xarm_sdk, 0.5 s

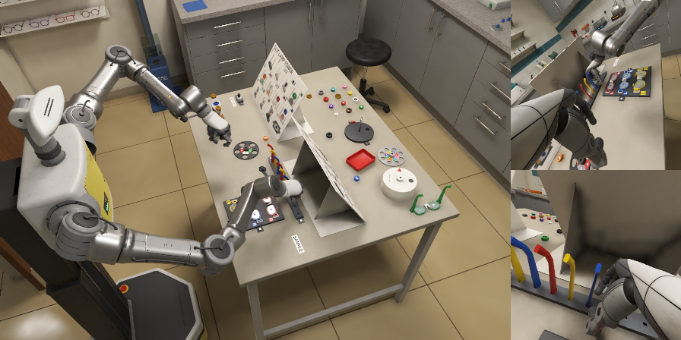R 780 20 25, 2 37 -93, 100 -7 0, 12, tips 16 31 122, 18 71 124, 7 47 80, -11 44 71. L 570 271 153, 0 -1 -100, -72 70 0, 15, tips 16 -29 122, 18 -72 123, 7 -47 80, -11 -44 71. Base. Camera 411 -930 1298, 16 65 -74, 95 -31 -7
right.set_servo_cartesian([780.2, 20.3, 24.7, 180.0, -21.8, 86.2])
right.set_gripper_position(99)
right.move_thumb(16.4, 30.7, 122.4)
right.move_index(17.7, 71.1, 123.8)
right.move_middle(7.0, 46.7, 80.0)
right.move_ring(-10.7, 43.6, 71.2)
left.set_servo_cartesian([570.1, 270.7, 152.9, -179.8, -0.3, -134.3])
left.set_gripper_position(119)
left.move_thumb(16.1, -28.8, 122.1)
left.move_index(17.6, -72.2, 123.4)
left.move_middle(6.7, -46.8, 80.1)
left.move_ring(-10.6, -43.6, 71.2)
base.move(0.0, 0.0, 0.0)

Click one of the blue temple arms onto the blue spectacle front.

right.set_servo_cartesian([780.8, 32.3, 24.5, 180.0, -21.7, 86.6])
right.set_gripper_position(98)
right.move_thumb(16.7, 30.0, 122.2)
right.move_index(17.6, 70.4, 123.9)
right.move_middle(7.0, 46.8, 80.1)
right.move_ring(-10.7, 43.7, 70.4)
left.set_servo_cartesian([570.0, 270.9, 152.9, -179.8, -0.3, -134.3])
left.set_gripper_position(120)
left.move_thumb(16.0, -28.9, 121.9)
left.move_index(17.4, -71.1, 123.2)
left.move_middle(6.6, -47.2, 80.2)
left.move_ring(-10.6, -43.4, 71.0)
